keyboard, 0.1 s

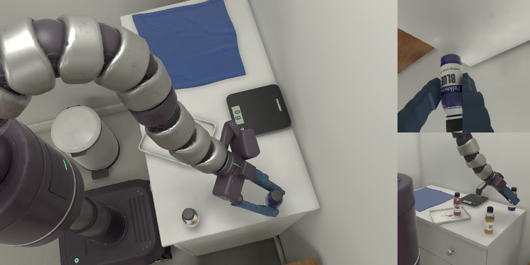R 134 943 194, 69 69 -22, 31 0 95, 39. Camera 1041, -6 93 36, 100 7 0

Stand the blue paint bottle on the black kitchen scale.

> x9
